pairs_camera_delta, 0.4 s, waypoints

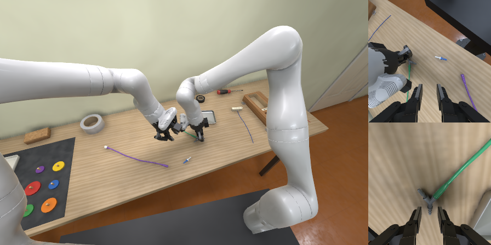R 92 72 816, 26 62 74, -7 -76 65, 32. L -52 51 668, 35 55 76, -50 80 -34, 28. Camera 702, 0 -65 -76

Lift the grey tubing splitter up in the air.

R: position x=+0 y=+3 z=+4 rotation rx=+0.1 ry=-0.2 rz=+0.0 | L: position x=+0 y=+0 z=+0
